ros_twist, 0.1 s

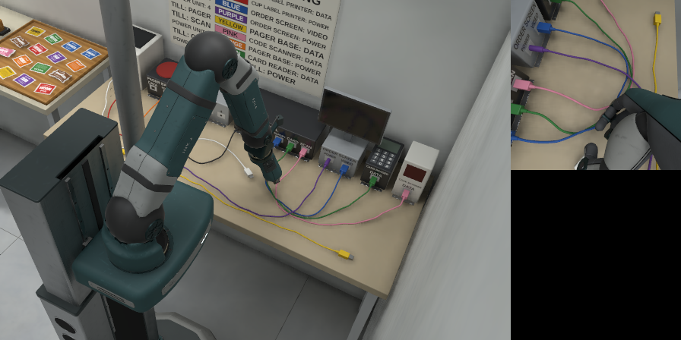R 140 481 922, -46 54 -71, 72 -24 -65, 12, tips 17 28 106, 17 66 108, 6 43 74. Base. Camera 503 -490 2039, -25 63 -74, 90 44 6

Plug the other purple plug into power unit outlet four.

twist: {linear: {x: 0.000, y: 0.000, z: 0.000}, angular: {x: 0.00, y: 0.00, z: 0.00}}
gripper: {position: 0.013}
thumb: {thumb_x: 0.000, thumb_y: 0.000, thumb_z: 0.000}
index: {index_x: 0.000, index_y: 0.000, index_z: 0.000}
middle: {middle_x: 0.000, middle_y: 0.000, middle_z: 0.000}
cmd_vel: {linear: {x: -0.282, y: 0.000}, angular: {z: 0.00}}
